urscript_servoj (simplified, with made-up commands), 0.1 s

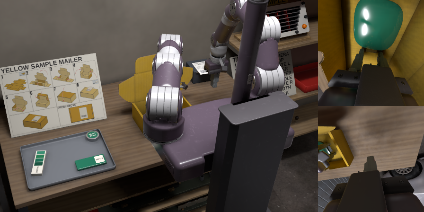R joints 9 27 44 79 1 30 -9, 457 -254 1011, 0 1 -100, -2 -100 -1, 0. L joints -29 76 6 69 0 29 119, 482 -42 873, 0 0 -100, 100 1 0, 42. Torso joints 868. Base. Camera -860 650 2050, 72 -35 -60, -41 -91 3
right: servoj([0.1644, 0.4651, 0.7690, 1.3817, 0.0111, 0.5203, -0.1575])
right: rq_move(255)
left: servoj([-0.5008, 1.3284, 0.0984, 1.2059, -0.0007, 0.5069, 2.0778])
left: rq_move(141)
set_torso([0.868])
set_base([0.000, 0.000, 0.0000])

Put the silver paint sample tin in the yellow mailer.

right: servoj([0.1645, 0.4637, 0.7698, 1.3832, 0.0112, 0.5191, -0.1576])
left: servoj([-0.5008, 1.2067, 0.1041, 1.2946, -0.0015, 0.5361, 2.0784])
set_base([0.000, 0.000, -0.0003])
